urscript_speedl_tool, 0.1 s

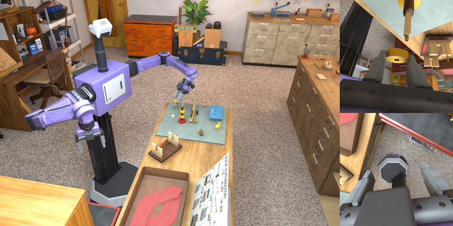R -372 797 899, 0 100 0, -91 0 -40, 94. L 39 913 1527, -51 80 -30, 50 -1 -87, 40. Base. Camera 1130, 0 56 83, 100 1 0

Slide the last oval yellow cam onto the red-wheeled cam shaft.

speedl(in_tool([0.000, 0.000, 0.000, 0.00, 0.00, 0.00]), a=5) # right
rq_move(0) # right
speedl(in_tool([0.045, 0.005, -0.094, 0.19, -0.02, 0.20]), a=5) # left
rq_move(253) # left
set_base([0.000, 0.000, 0.00])
